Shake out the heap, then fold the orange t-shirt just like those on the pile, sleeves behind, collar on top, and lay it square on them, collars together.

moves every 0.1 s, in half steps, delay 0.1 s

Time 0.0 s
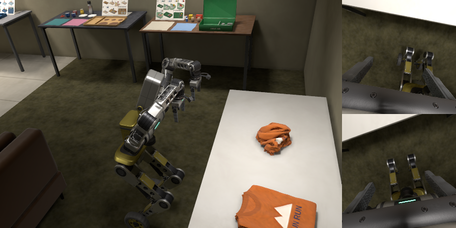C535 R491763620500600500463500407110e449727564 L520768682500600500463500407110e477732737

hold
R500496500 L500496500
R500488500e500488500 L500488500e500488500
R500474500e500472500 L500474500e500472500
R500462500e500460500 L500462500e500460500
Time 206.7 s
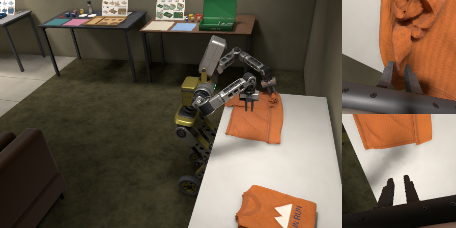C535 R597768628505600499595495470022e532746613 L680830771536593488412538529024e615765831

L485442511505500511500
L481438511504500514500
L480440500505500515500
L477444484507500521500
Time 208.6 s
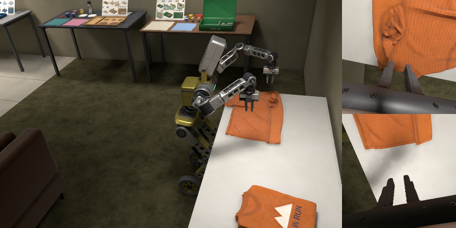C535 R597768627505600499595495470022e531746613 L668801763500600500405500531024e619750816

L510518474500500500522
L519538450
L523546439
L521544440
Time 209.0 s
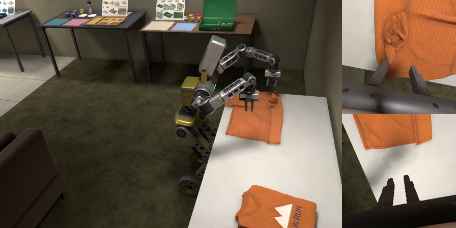C535 R597768627505600499595495469022e531746613 L671807754500600501405500531046e623752808

L521544440
L521542444e520514443
L513526466
hold
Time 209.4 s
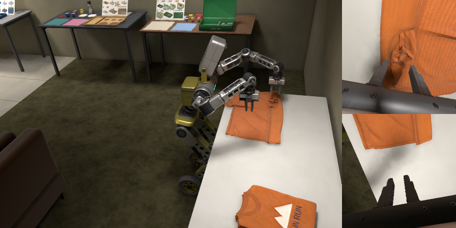C535 R597768627505600499595495470022e531746613 L675815743500600501405500531046e628755797

hold
hold
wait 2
L500498500
hold
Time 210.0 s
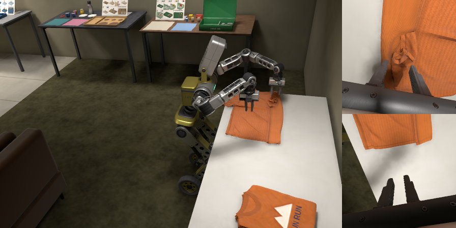C535 R597768627505600499595495470022e531746613 L675815743500600500405500531046e627755797

hold
hold
L500522500
L499546498
L497558499
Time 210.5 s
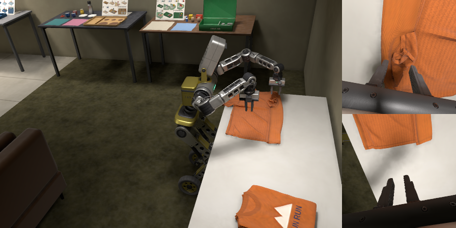C535 R597768627505600499595495470022e531746613 L675818743500600500405500531046e628757798

L497556499
L497556499
L498552501e505516496
L500532500
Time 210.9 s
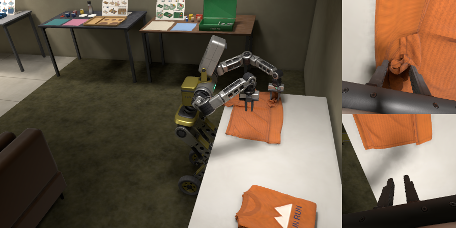C535 R597768627505600499595495469022e532746613 L674830743500600500405500531046e630762797

hold
hold
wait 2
L500500500500500500490
L500500500500500500490
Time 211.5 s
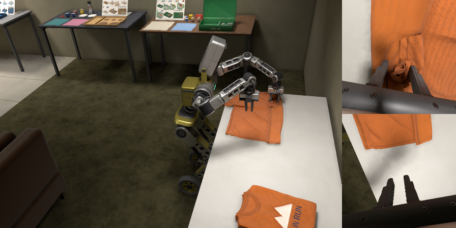C535 R597768627505600499595495470022e532746613 L674833743500600500405500531046e630762797

L500500500500500500490
L500500500500500500464
hold
hold
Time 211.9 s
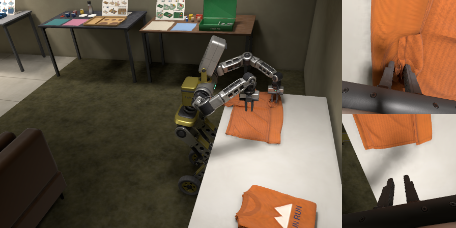C535 R597768627505600499595495470022e532746613 L674833743500600500405500531004e630762797

hold
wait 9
L486476504498500496500
L472452506496500491500
L466440507496500486500
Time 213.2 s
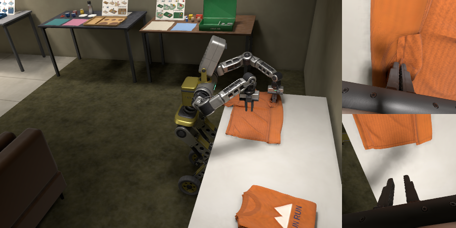C535 R597768627505600499595495470022e532746613 L672830743503600499405503531004e628759802

L468446508497500488500
L480466505
hold
L500500500500500500500
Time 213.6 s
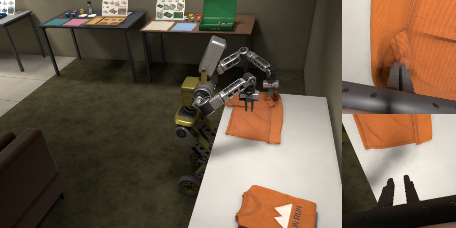C535 R597768628505600499595495470022e532746613 L667820744509600497405510531004e625755807

hold
hold
L502500499
hold
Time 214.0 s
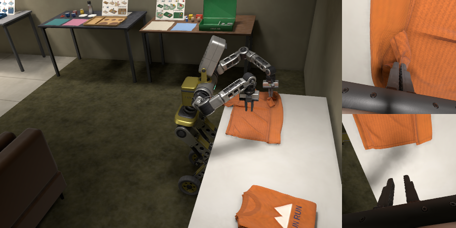C535 R597768627505600499595495470022e532746613 L667820744510600497405510531004e625755807

hold
L485500500497500493500
L470500502496500486500e483484530
L462500504494500483500
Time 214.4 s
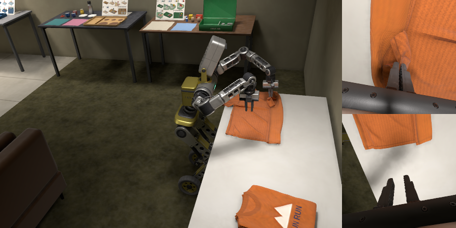C535 R597768627505600499595495470022e532746613 L665820744513599496406514531004e623753810

L464500503494500483500
L465500505493500485500
L467502504495500485500
L469510503494500483500
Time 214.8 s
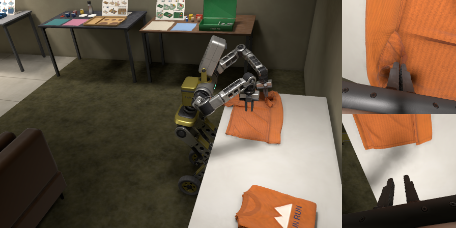C535 R597768627505600499595495470022e532746613 L657820745525596492408527530004e619752817

L472518502494498483500
L474520501495500485500
L474522501495500485500
L471522500494500483500
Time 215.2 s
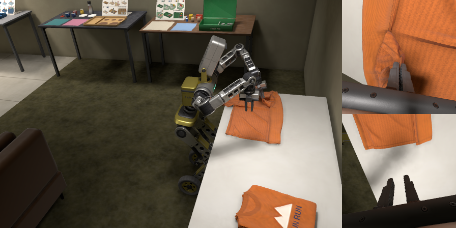C535 R597768627505600499595495470022e532746613 L651824746537592488413539529004e618753820

L474520501495500485500e503522512
L485512500496500491500e504522509
L496504500498500496500
hold
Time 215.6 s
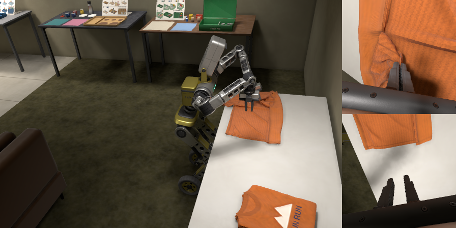C535 R597768628505600499595495470022e532746613 L647828746545588485416548527004e618756822

hold
L500500500
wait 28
L488508499498500495500
L478514495495500489500
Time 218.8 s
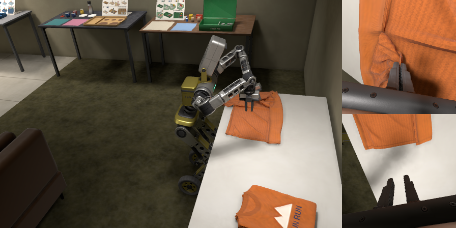C535 R597768627505600499595495470022e532746613 L647828746546588485417548527004e619757822

L473518494496500486500
L475518494497500488500
L485512496497500493500
hold
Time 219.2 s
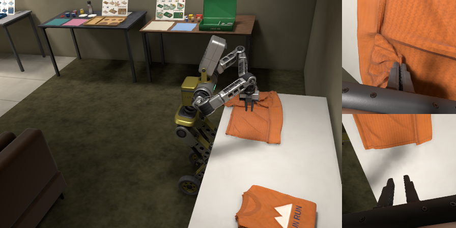C535 R597768627505600499595495470022e532746613 L641831744553583483421556526004e621759820

hold
hold
L500500500500500500521
hold
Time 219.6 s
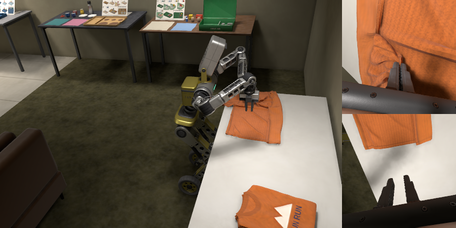C535 R597768627505600499595495470022e532746613 L641832744553583483421556526018e621759820

hold
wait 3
L498494501
L486474508502500505500
L476450515504500509500
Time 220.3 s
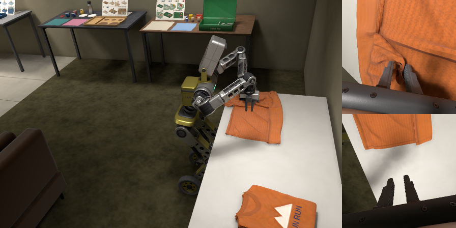C535 R597768627505600499595495470022e532746613 L641831745553583483421556526025e619758821

L469438518505500511500
L471436522504500514500
L489434538505500515500
L508428556506500519500
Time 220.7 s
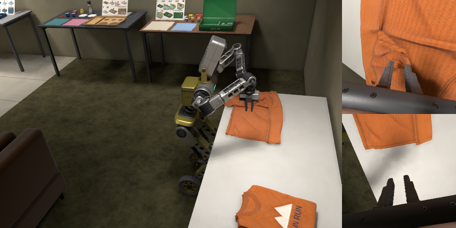C535 R597768627505600499595495470022e532746613 L635817749545588485416548527025e612753829

L516424565506500519500
L516424565506500519500e455504542
L514426566506500519500e463500530
L514426566506500519500
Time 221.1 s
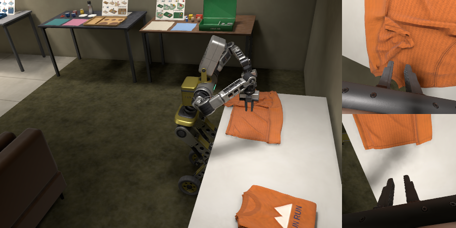C535 R597768627505600499595495469022e532746613 L638801763532594489411534529025e602754840

L516424565506500519500
L516424565509500520500
L516424565509498520500
L516424565508498518500
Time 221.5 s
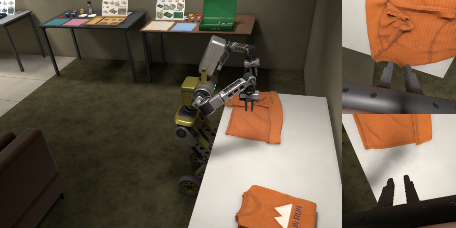C535 R597768627505600499595495470022e532746613 L641784777518598494407519531025e599753841

L516424565508500518500
L515430561507500516500e500470485
L508456538504500509500
hold
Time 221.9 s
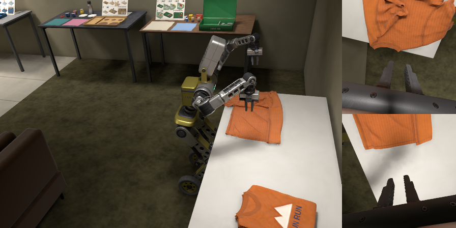C535 R597768627505600499595495470022e532746613 L644769791505600498405506531025e599749839

L503500501
hold
B498500500
B490500500
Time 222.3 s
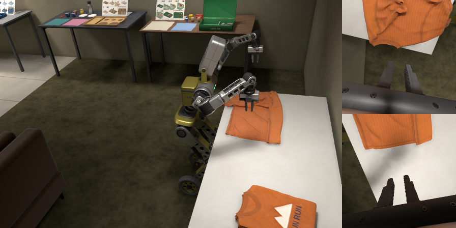C535 R597768627505600499595495470022e531746613 L644768791505600498405505531025e599749839

B476500500
B461500500
L495498502500500500500 B454500500
B456500500
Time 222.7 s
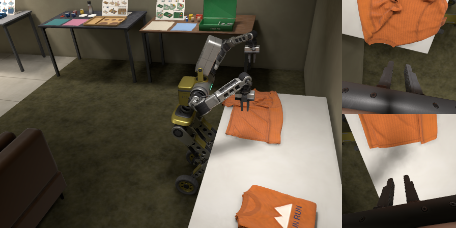C535 R585768631505600499595495470022e518746617 L633768795505600499405505531025e585748843

B467500500
B484500500
hold
hold
